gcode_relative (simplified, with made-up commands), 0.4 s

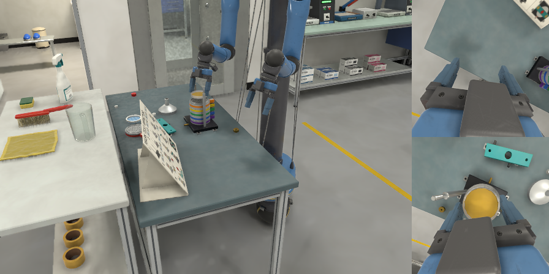R 496 -82 188, 34 4 -94, 12 -99 0, 85. L 547 318 226, 43 -6 -90, -14 -99 0, 93. Base. Camera 1663 1077 822, -63 -61 -48, -68 73 -2

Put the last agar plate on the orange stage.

T1 G91 G1 X-2.1 Y-0.9 Z-18.3 A0.3 B-0.4 C0.5 S83.6
